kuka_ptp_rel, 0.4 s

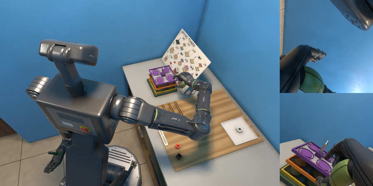R joints 21 67 -24 78 -38 56 102, 495 -366 966, 28 51 -81, 56 60 57, 28, tips 15 17 124, 15 76 125, 6 43 74, -10 41 65, -22 39 59. L joints 8 17 -120 26 117 -99 -7, -144 284 701, -64 16 75, 77 15 62, 96, tips 15 12 123, 21 -106 124, 4 -106 125, -13 -107 122, -28 -104 102. Torso joints 458. Base. Camera -364 -386 1854, 61 19 -77, 29 -96 -1

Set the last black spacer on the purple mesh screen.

R: PTP_REL {A1 -14.35, A2 15.30, A3 0.01, A4 7.46, A5 7.39, A6 1.10, A7 -0.75}
R: GRIP(27.5)
R: SET_ring({ring_x 0.0, ring_y -1.0, ring_z 0.6})
L: PTP_REL {A1 0.00, A2 0.01, A3 0.00, A4 -0.03, A5 -0.01, A6 -0.01, A7 -0.06}
